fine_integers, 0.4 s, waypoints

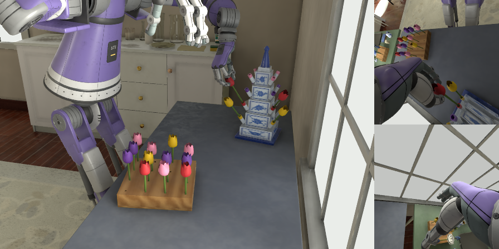R 538 -430 526, 0 0 -100, 97 -26 0, 96, tips 15 -12 123, 21 106 124, 4 106 125, -13 107 122. L 378 249 246, 37 28 -88, 29 87 40, 23, tips 15 -28 124, 24 -66 125, 6 -66 125, -10 -40 64. Base. Camera 836 -944 622, -43 81 -40, 88 47 1
53837,-43010,52622,24876,19118,-4,9600,1494,-1204,12306,2112,10565,12424,394,10634,12532,-1255,10669,12162,37755,24904,24620,5205,27219,5059,2323,1528,-2765,12421,2367,-6609,12477,599,-6568,12503,-988,-3999,6421,0,0,0

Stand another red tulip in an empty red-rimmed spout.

53834,-43013,52619,24877,19116,-5,9600,1492,-1200,12307,2112,10562,12425,393,10631,12533,-1256,10666,12164,38085,25254,23845,5200,27218,5056,2122,1517,-2866,12390,2359,-6567,12467,599,-6480,12516,-989,-4000,6412,4,-7,0
